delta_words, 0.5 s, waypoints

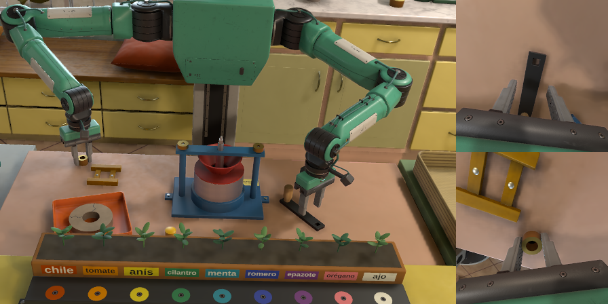R -388 996 1398, 0 100 -1, -84 -1 -54, 30. L 292 962 1183, 0 100 1, -78 0 -63, 50. Base. Camera 1791, 4 56 83, 100 -6 0

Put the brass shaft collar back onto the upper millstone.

R left 1 up 31 ccw 2 close 10 B500500500
